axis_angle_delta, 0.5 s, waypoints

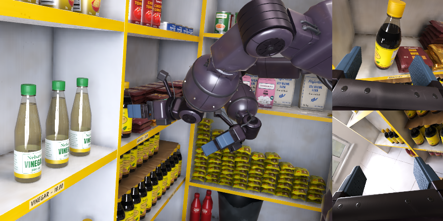R 629 125 689, 58 76 -31, 56 -64 -53, 94. L 836 274 811, 96 -20 -17, -20 -98 0, 94. Camera 443 1261 1012, 30 -94 -18, -95 -32 8

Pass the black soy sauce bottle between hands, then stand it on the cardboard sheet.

right position: -3.9 0.0 -4.2; rotation: -0.37 -0.80 0.48 33.8
left position: 7.4 -1.2 -1.0; rotation: -0.07 0.39 0.92 0.3
